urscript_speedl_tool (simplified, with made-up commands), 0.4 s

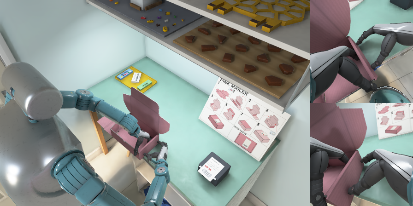R -41 1125 723, -61 48 63, 72 0 70, 95, tips 14 -9 123, 20 97 126, 4 106 125. L -99 1120 715, -13 91 -38, -63 -37 -68, 96, tips 21 10 122, 23 -96 126, 4 -106 125. Base. Camera 1962, -2 73 69, 100 3 0

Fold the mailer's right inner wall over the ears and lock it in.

right: speedl(in_tool([0.000, 0.000, 0.000, 0.00, 0.00, 0.00]), a=5)
right: rq_move(8)
right: set_thumb([0.002, 0.000, -0.001])
right: set_index([0.002, -0.001, 0.000])
right: set_middle([0.000, 0.000, 0.000])
left: speedl(in_tool([-0.005, -0.002, 0.003, 0.00, 0.00, 0.00]), a=5)
left: rq_move(35)
left: set_thumb([-0.015, -0.004, -0.003])
left: set_index([-0.006, 0.001, 0.001])
left: set_middle([0.000, 0.000, 0.000])
set_base([0.000, 0.000, 0.000])
